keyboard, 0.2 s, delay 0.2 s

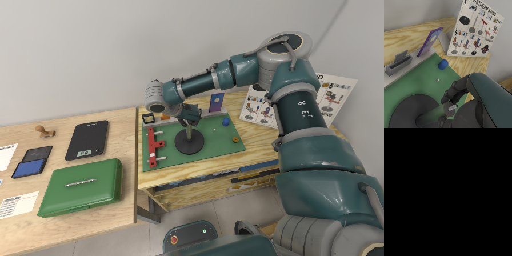R -15 477 380, -1 100 2, 91 0 40, 18, tips 15 31 124, 23 64 125, 6 64 124, -10 43 56, -22 42 51. Base. Head -13 53. Camera 633, 0 80 60, 100 0 0

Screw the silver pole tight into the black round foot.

> x15 thumb -2 -10 3 index 1 3 1 middle 0 4 2
